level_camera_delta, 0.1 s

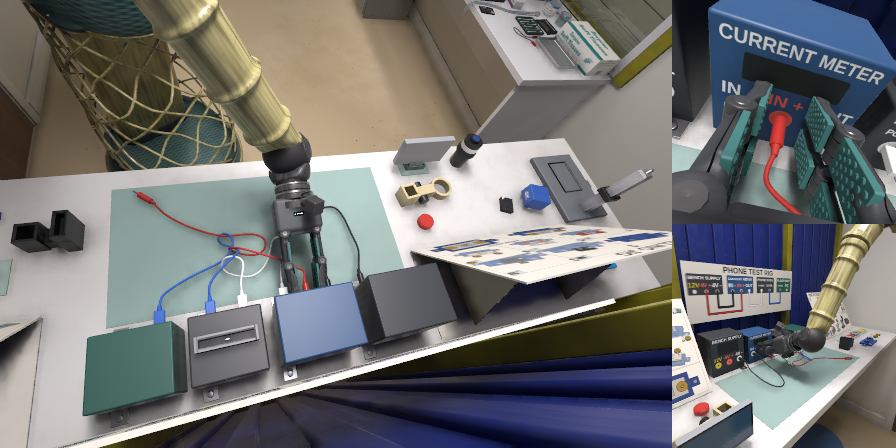R 59 560 169, 23 38 -90, -97 1 -25, 32. Base. Camera 1426, 18 88 45, 98 -20 0

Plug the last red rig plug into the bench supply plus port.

R499495503
